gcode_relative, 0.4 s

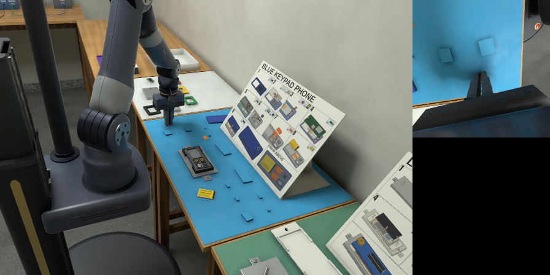R 321 251 813, 0 0 -100, -99 -11 0, 5. Base. Camera -4 -788 1460, 36 76 -55, 92 -39 7

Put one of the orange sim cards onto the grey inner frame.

G91 G1 X-16.7 Y1.7 Z0.2 A0.0 B-0.3 C24.6 S7.7
